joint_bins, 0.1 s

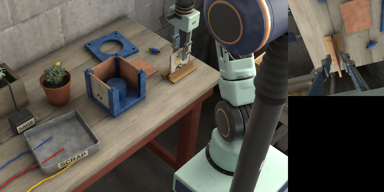R joints 27 31 -6 98 4 51 -124, 464 -267 99, 0 -1 -100, 100 0 0, 33. Torso joints 364. Base. Camera -294 657 1025, 51 -50 -70, -69 -72 0

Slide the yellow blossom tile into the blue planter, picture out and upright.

128 128 128 128 128 127 128 61 128 128 128 128
